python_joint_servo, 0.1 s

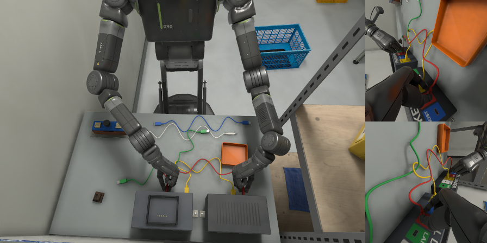R joints 53 18 -58 67 53 -43 -75, 650 -52 60, 74 -12 -66, -3 98 -21, 0, tips 17 37 124, 16 57 127, 6 45 63, -10 43 56, -22 42 51. L joints 43 18 -11 60 55 -69 -119, 659 239 63, 71 7 -70, 12 97 21, 0, tips 14 -37 125, 16 -58 127, 6 -45 65, -10 -43 57, -22 -41 52. Torso joints 376. Base. Camera 802 29 901, -46 -2 -89, 0 100 -3
right.servo_j([0.932, 0.306, -1.005, 1.174, 0.917, -0.753, -1.307])
right.gripper.move(0.000)
right.move_thumb(0.017, 0.037, 0.124)
right.move_index(0.016, 0.057, 0.127)
right.move_middle(0.006, 0.045, 0.063)
right.move_ring(-0.010, 0.043, 0.056)
right.move_little(-0.022, 0.042, 0.051)
left.servo_j([0.758, 0.306, -0.195, 1.044, 0.959, -1.201, -2.082])
left.gripper.move(0.000)
left.move_thumb(0.014, -0.037, 0.125)
left.move_index(0.016, -0.058, 0.127)
left.move_middle(0.006, -0.045, 0.065)
left.move_ring(-0.010, -0.043, 0.057)
left.move_little(-0.022, -0.041, 0.052)
torso.move(0.376)
base.move(0.000, 0.000, 0.000)

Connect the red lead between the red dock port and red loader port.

right.servo_j([0.933, 0.306, -1.004, 1.171, 0.918, -0.751, -1.310])
right.move_thumb(0.020, 0.056, 0.117)
right.move_index(0.019, 0.038, 0.120)
right.move_ring(-0.010, 0.043, 0.057)
left.servo_j([0.763, 0.307, -0.196, 1.040, 0.959, -1.203, -2.082])
left.move_thumb(0.016, -0.048, 0.122)
left.move_index(0.017, -0.047, 0.123)
left.move_little(-0.022, -0.042, 0.052)
